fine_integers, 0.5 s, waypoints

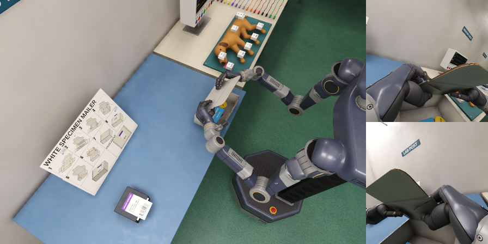R 555 -55 960, 20 93 -32, 86 -1 51, 5, tips 14 30 123, 21 49 124, 5 50 125, -12 51 123, -28 51 110. L 559 57 959, 10 -94 -32, -95 0 -31, 5, tips 11 -31 124, 25 -47 122, 2 -54 124, -12 -58 122, -27 -61 109. Base. Camera 359 682 1923, 24 -42 -88, -87 -50 0
55518,-5512,95959,-12716,-18425,-14869,482,1423,2994,12288,2084,4909,12395,463,5043,12500,-1244,5145,12269,-2835,5128,11020,55875,5741,95905,13343,-16711,12970,457,1073,-3117,12354,2523,-4711,12185,243,-5438,12352,-1192,-5775,12237,-2710,-6073,10930,0,0,0

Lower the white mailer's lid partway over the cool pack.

53629,-5289,93450,-11565,-19797,-16691,0,1792,6657,10555,1882,2985,11286,510,3568,11658,-1111,4315,11881,-2706,4691,10861,54385,5716,93166,12884,-17388,13979,0,2046,-7353,10133,1951,-3663,11556,494,-4422,11942,-1180,-5164,11955,-2709,-5891,10843,3,5,-1
